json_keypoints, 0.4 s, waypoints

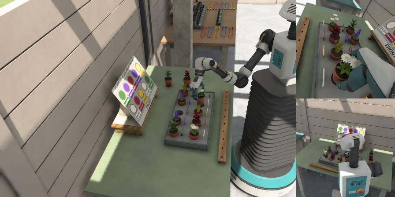R 557 -76 76, -14 24 -96, 87 50 0, 52, tips 15 11 124, 24 78 125, 6 77 125, -10 43 56, -22 42 51. Base. Camera 1144 1205 1161, -14 -78 -61, -96 25 -9
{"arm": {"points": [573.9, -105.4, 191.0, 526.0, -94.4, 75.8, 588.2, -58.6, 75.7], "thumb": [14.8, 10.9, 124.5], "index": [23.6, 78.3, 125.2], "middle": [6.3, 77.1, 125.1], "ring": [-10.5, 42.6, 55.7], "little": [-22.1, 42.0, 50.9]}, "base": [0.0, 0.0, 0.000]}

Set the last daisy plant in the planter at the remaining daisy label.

{"arm": {"points": [571.6, -107.0, 186.1, 532.9, -90.7, 70.1, 582.2, -62.4, 71.6], "thumb": [16.1, 21.8, 124.0], "index": [23.5, 71.8, 124.0], "middle": [6.3, 72.8, 124.1], "ring": [-10.7, 42.8, 55.4], "little": [-21.7, 42.1, 51.0]}, "base": [0.1, -0.1, 0.000]}
